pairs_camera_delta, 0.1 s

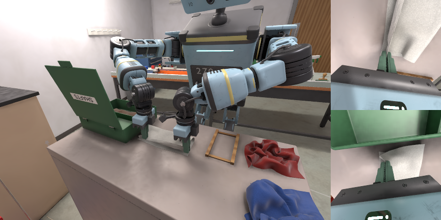R -92 116 682, -3 88 47, 39 -43 82, 2. L 84 152 587, 10 91 41, 48 -41 78, 2. Base. Camera 420, -5 -90 -44

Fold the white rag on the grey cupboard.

R: position x=+0 y=+4 z=-4 rotation rx=+0.4 ry=-0.1 rz=+0.2 grip=+1 | L: position x=-1 y=+4 z=-3 grip=+1 | base forward=+0 left=+0 turn_left=+0.0
